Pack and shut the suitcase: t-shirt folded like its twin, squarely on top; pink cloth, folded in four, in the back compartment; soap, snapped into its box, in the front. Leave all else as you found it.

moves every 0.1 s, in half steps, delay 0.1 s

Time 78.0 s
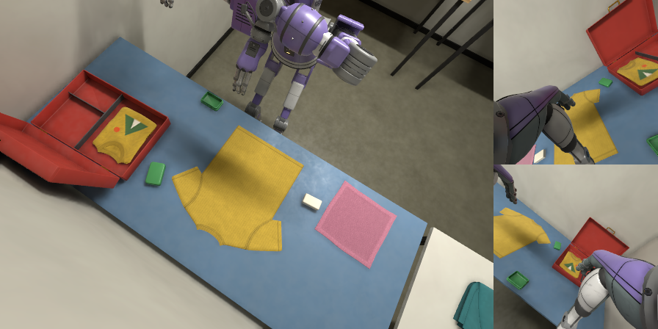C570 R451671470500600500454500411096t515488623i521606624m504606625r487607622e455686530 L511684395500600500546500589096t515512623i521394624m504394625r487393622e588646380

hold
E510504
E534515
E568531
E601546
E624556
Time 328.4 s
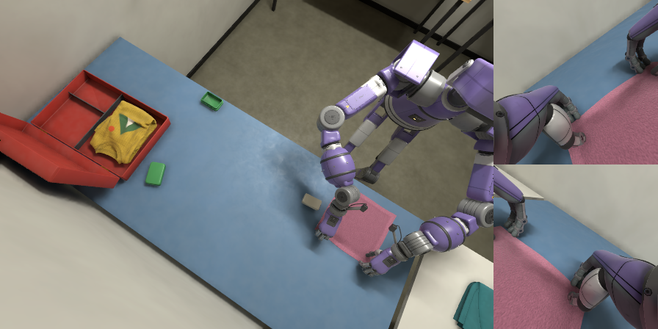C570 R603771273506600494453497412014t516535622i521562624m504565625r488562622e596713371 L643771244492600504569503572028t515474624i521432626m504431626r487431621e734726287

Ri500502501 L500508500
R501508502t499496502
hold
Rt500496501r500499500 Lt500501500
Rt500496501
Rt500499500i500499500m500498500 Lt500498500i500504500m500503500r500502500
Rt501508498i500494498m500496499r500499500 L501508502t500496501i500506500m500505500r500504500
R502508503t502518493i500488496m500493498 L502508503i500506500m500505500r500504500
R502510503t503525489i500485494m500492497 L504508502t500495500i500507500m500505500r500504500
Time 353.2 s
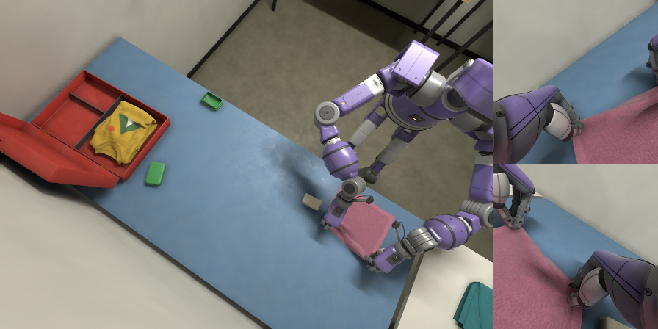C570 R610771282507600494448499415009t514531626i521554626m504557625r487550622e594716377 L643766245490599500569507572000t512460624i521456623m502447626r487453621e736725286

Ri500497499m500495500
Rm500494500
Rt502516495i499491496m500497498
Rt503528490i498484493m500494496
Rt504537484i498479491m501492495
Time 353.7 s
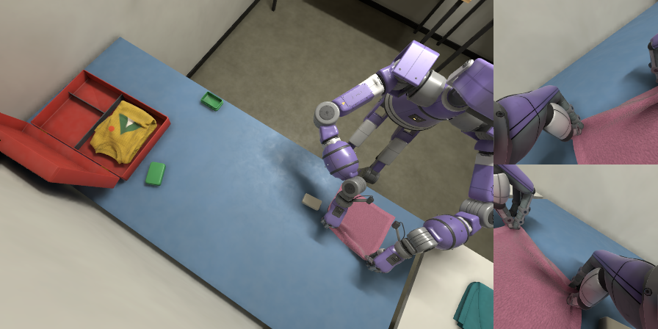C570 R610771282507600494448499415007t514531625i521553626m504553626r487547622e594716377 L643766245490599500569507572000t512460624i521456623m502447626r487453621e736725286

R499510503
hold
R499508503501500502500 L500498500
R501502504499500503500i499479491m500491496 L501494502498500501500
R501496504497500502500 L504488502497500502500
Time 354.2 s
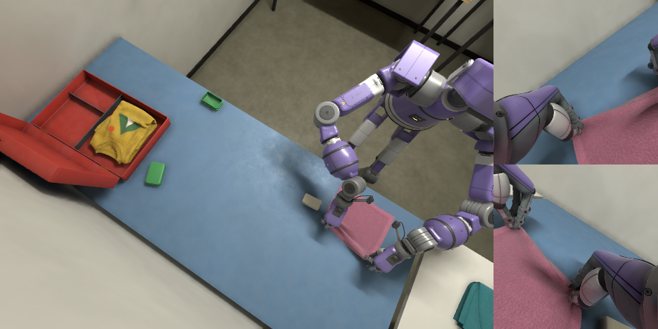C570 R610771282507600494448498414003t514535625i520552626m505553625r487547622e594716377 L643765245490599500569507572000t512460624i521456623m502447626r487453621e736725286

R501488504493500504500t505534485 L506482506495500503500
R503480505493502507500i498479490m501490495 L508478509492500506500
R506474506491502508500 L511474512490500507500
R507474507490500509500 L513472515490500507500
R507474510485500510500 L513470520491500508500
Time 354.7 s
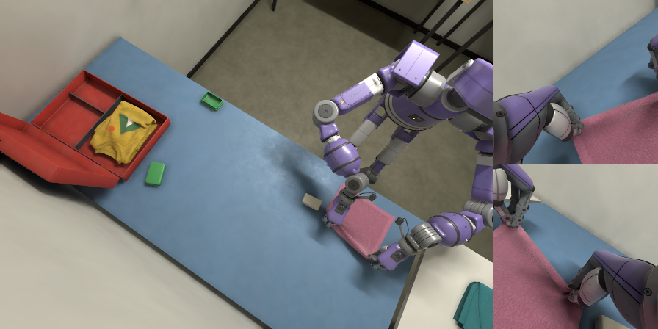C570 R610767283502599489448491415002t515535625i522552626m505553625r487547622e593716379 L645761247486599495568513572000t512460624i521456623m502447626r487453621e741725286

R509476513485502510500 L516472523490500509500
R513476515485502510500 L518472524487500509500
R516480516486502512500 L520476525487498509500
R515484519486502512500 L520478525488498508500e535500505
R515490519485502510500 L522486529490498509500
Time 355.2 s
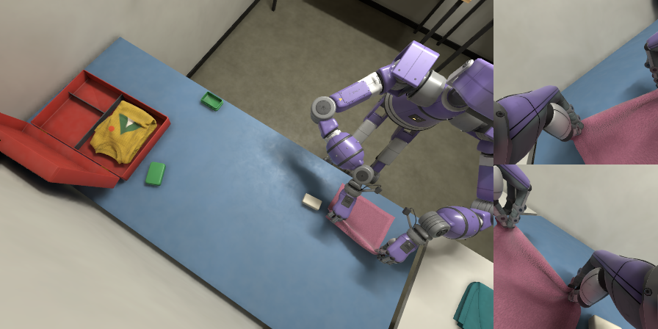C570 R612761286492597476448476418002t515536625i523552626m505553626r487547622e591717384 L649753252478596484566526570000t512460624i521456623m502447626r487453621e749726288

R515496519485502510500e498508516 L522492529488498511500
R516500520485500510500 L523498530487498509500
R516500520485500510500 L523500530487498509500
R516502520485502510500 L525502534485500510500
R517502522486502512500 L527504537485500510500
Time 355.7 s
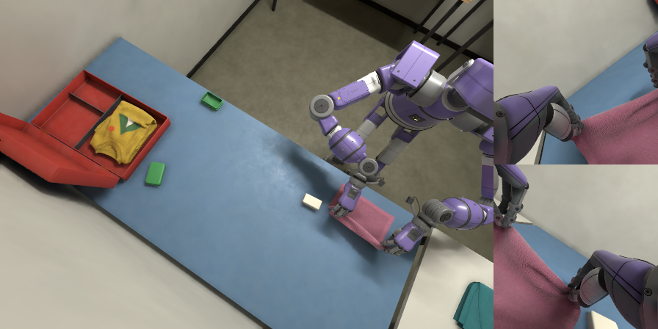C570 R616759290484592464451461422002t515536625i523552626m505554626r487547622e591720388 L654751259471592473562539568000t512460624i521456623m502447626r487453621e758729291

R517502522486502512500 L527502537485498510500
R517502522485502510500 L526502535485498510500
R517504522485502510500 L524502535485498510500e535512523
R517504522485502510500 L525504534487498509500
R515506522486502512500 L524508532488498511500
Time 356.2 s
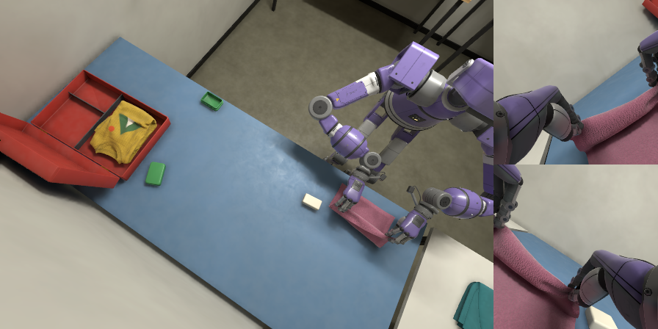C570 R620759295475584453454447429002t515536625i523553626m505554626r487547622e593725392 L661751268463584461557554562000t512459624i521456623m502446626r487453621e768733297

R516510523488500511500e507518510 L524516532488500511500
R515514522487500509500e508518509 L522520529487500509500
R515516519487502509500e510520508 L520522525487498509500
R513518515488502508500 L516522523488498508500
R512516514490500507500 L513522520490500507500
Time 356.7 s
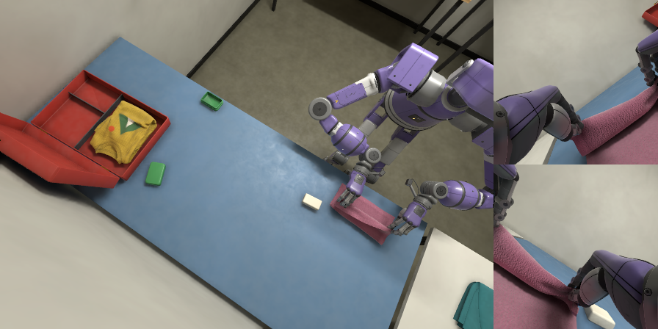C570 R624761300467576444458435437002t515537624i523553626m505554626r487547622e595730394 L666754275457576451551565556000t512459624i521456623m502446626r487453621e776737305

R508512512493500504500 L509516513493500504500
R506510508495502503500 L507514510495500503500
R502506503 L504508507
R501504502498500501500
hold
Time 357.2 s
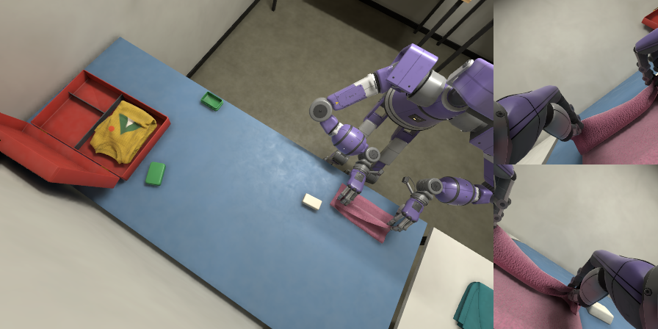C570 R626764303464571440460430441002t515537624i523553626m505554626r487547622e597734396 L668758278454571447548571552000t512459624i521456623m502446627r487453621e779740310

hold
hold
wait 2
R500500500498500501500 L501502502497498502500
R501500502496500505500 L502502503493498504500
R504500502494500506500 L503504505491498508500
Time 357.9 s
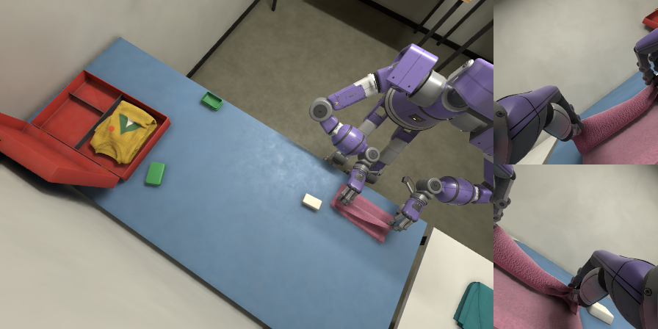C570 R626764303463570439461429442002t515537624i523553626m505554626r487547622e597734396 L669758278453570445547572551000t512459624i521456623m502446627r487453621e779740310

R504498502490500507500 L503506505488498511500
R504498502488502508500 L505508504483498511500
R502498503488502508500 L504506507483498511500
R502498503490502507500 L504506507483498511500
R502498503490500507500 L504508507485498513500
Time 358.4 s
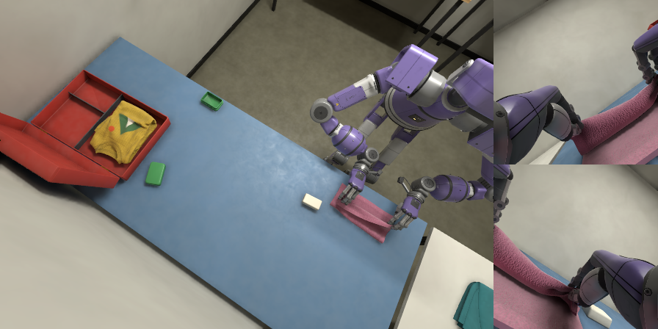C570 R626763303458562434465422448002t515537624i523553626m505554626r487547622e599736396 L670759280448558437539581543000t512459623i521456623m502446627r487453621e780743315

R504498502488500508500 L503508505485498513500
R502500503488500508500 L504506507485498513500
R502500503488502508500e506504494 L504506507485498510500e496510508
R502498503491502508500 L504506507485498510500
R503498501493502507500 L503506505487498509500
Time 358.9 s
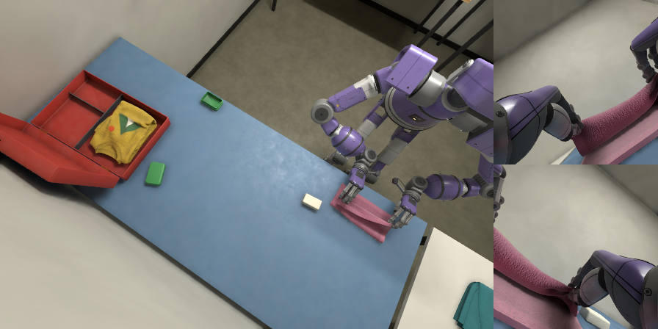C570 R627763304454553429470415456002t515537624i523553626m505554626r487547622e600738396 L671760281444543429530590531000t512459623i521456623m502446627r487453621e779747320

R501500502495500503500 L501504504492500506500
hold
L500500500498500501500
hold
hold
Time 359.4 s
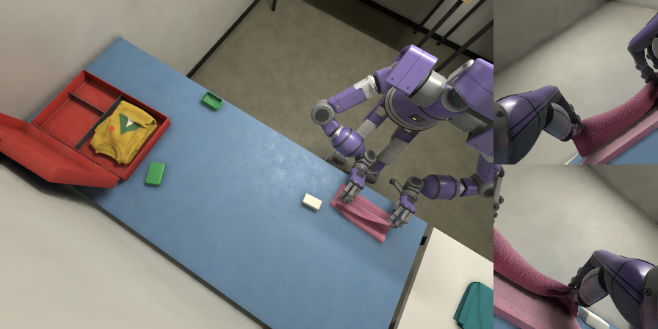C570 R627762304453550427472413459002t515537624i523553627m505554626r487547622e601739396 L671760281443537427526593526000t512459623i521456623m502446627r487453621e778748321

R501498502 L501498502t507472487i498514493
R502496503498502501500t503522491i497486494m499495496r500505500 L505496504502500499500t505482492i499505497m502506496r500495501
R504494507t501503498i498503499m499506499r500513500 L507494507t504501498i501488502m502494498r500489501
R509492510t500489500i499514500m499512499r500521500 L508492509t503515501i501480502m501486499r499481500
R512492518t501486500i499513498m500514499 L511492517502500499500t503518501i500478501m501486499r500486500
R517492525t501485500i499515498r500511500 L516490523503500498500i499482500m501489500r501491499
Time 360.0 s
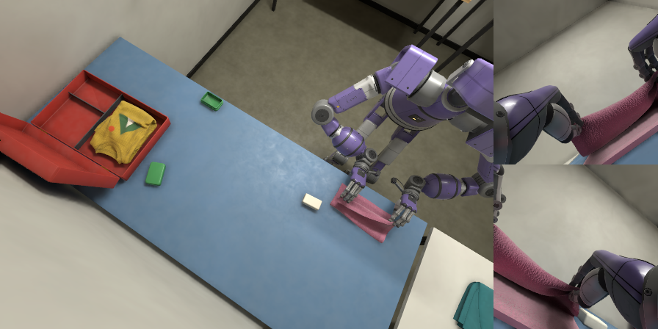C570 R628761306452549427472413459008t514536624i521558626m504560625r487559622e601739396 L672759283443538427527593527003t514461622i522447625m504440625r487442622e780747321

R523492530502500499500t500493500i500507499m500505500 L519488528505502497500t500507501i499491500m501497500r501494500
R525490534503500498500t500499500i500502500m500501500 L523486530507502496500i500495500
R525486534507500496500m500499500e498500508 L523484530512502492500m500501499
R525480534508498494500e497498507 L522482529515500490500m500502499
R522472529510498493500e494496506 L517478522517500489500
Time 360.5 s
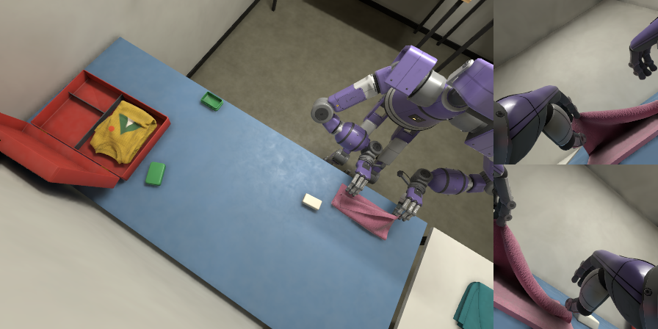C570 R634759313453552429470415457031t515524624i521570625m504570625r487570622e601740399 L677756290444544430531590532032t515476625i521430625m504429626r488431622e786744323

R516470523510498493500e495496503 L512476514517502489500
R508478512507500496500e496494501 L504482507512502492500
hold
Li499500500
R500500500 Lm500502500
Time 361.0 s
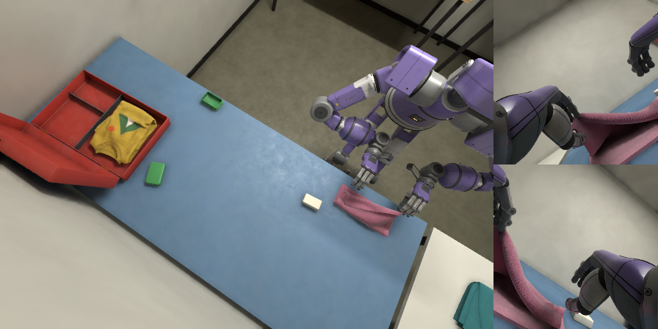C570 R637754318456559432467419451030t515524624i521569625m504569625r487570622e600739400 L680752293447556436538583541032t515476625i521430625m504430625r488430622e789740321

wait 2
Li500500501
Rt500496500i500504500m500504500r500504500
R498496497505500497500t500491500i500509500m500510500r500510500
R496492493509498492500t500486500i500514500m500515500r500513500
R492486488514498488500t500484500i500516500m500516500r500514500
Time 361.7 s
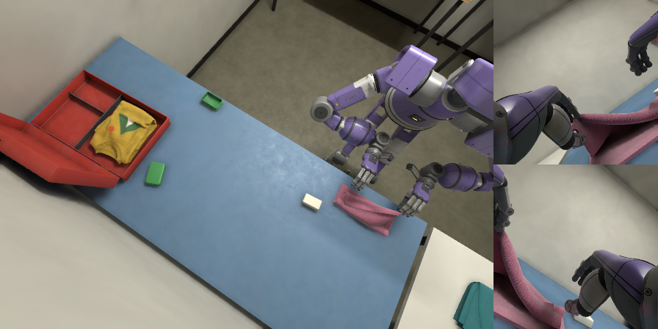C570 R637753318457561433466420450042t515519624i521575625m504576625r487576622e600739400 L680753293447556436538583541030t515476625i521431626m504431625r488430622e789740321

R492484484520498484500t500488500r500511500 Li501500499m500500499
R489482481525498480500
R490484482527496479500e480470482
R490488482529496478500e480468482
R492492484530496480500e483470482 Lm500499501
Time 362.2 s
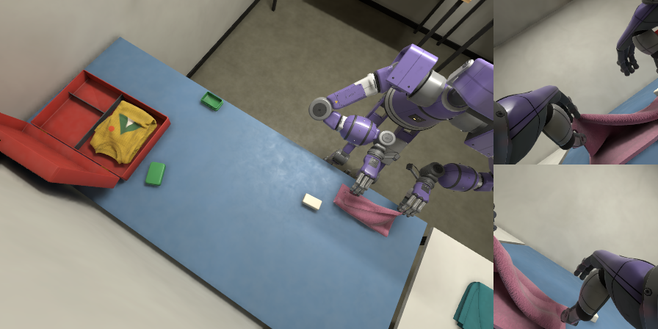C570 R635750314470578446456438435069t515505624i521589625m504589625r487589622e597734397 L680753293447556436538583541030t515476625i522431625m504431624r488430622e789740321

R491496487530496480500e486472483
R491498487529496478500e487472485
R493502486529498478500e489474483 Li499500500
R494502487529498478500
R494506487530496480500
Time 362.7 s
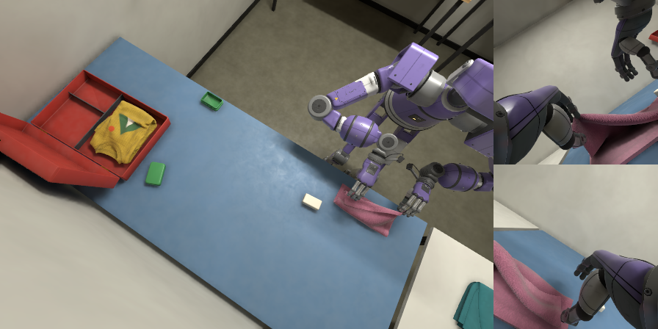C570 R634750311487594467449465421070t515504624i521589625m504589625r487589622e593727393 L680752293447556436537583541031t515476625i521431625m504430625r488430622e789740321

R493508490530496480500
R496510491527496479500 L501500502
R497510492524498482500
R498510494518498488500 Li500500501
R498508497513498491500
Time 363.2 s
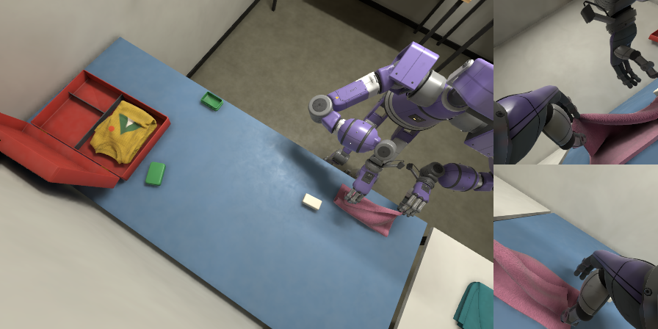C570 R633752310504599491448494415070t515504624i521589625m504589625r487589622e592723389 L680753294447556436538583541031t515476625i521431625m504430625r488430622e789740321

R499504498
Lm500501500
hold
hold
R504502499498502501500t500507500i500493500m500494500r500495499 Li500500499
R509506499497502502500t500513500i500488500m500489500r500490499 Lm500500499
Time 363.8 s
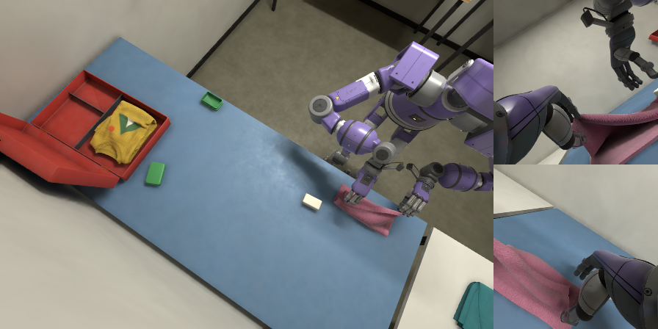C570 R633753309507600494448499414069t515504624i521589625m504589625r487589622e592722388 L680753294447556436538583541031t515476625i521431626m504431626r488430622e789740321

R516510499493500504500t500513500i500488500m500488500r500489500
R521514498490500507500t500504500i500498500m500499500r500494500
R523520499488502508500t501513499i500493500m500497500r500495500
R521522498490502509500t500502500i500498500m500497500e510516493
R513524498490502509500t500508499i500494500 Li500499500
